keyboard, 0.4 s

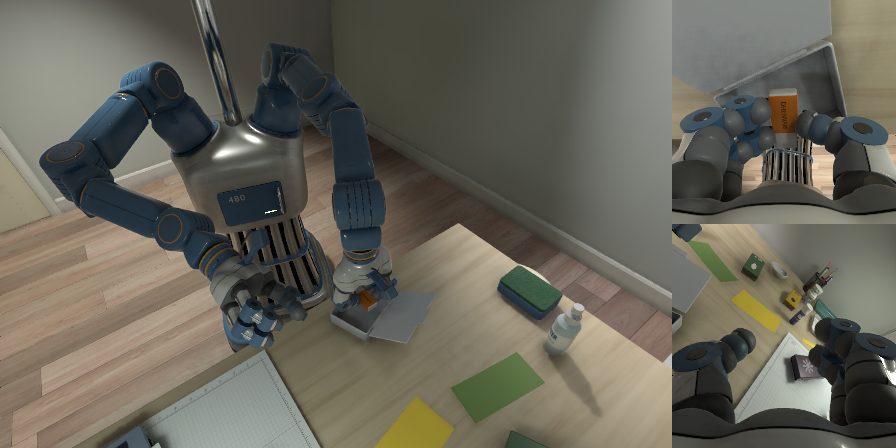R -110 449 306, 75 26 -61, -41 -56 -73, 50, tips 0 -37 116, 15 36 118, -15 35 118. L 16 555 421, 2 100 2, -83 3 -55, 17, tips 0 21 107, 15 -19 109, -15 -19 109. Camera 608, -4 67 74, 100 6 0

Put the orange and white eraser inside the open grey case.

L> d1 f11 q4 x15
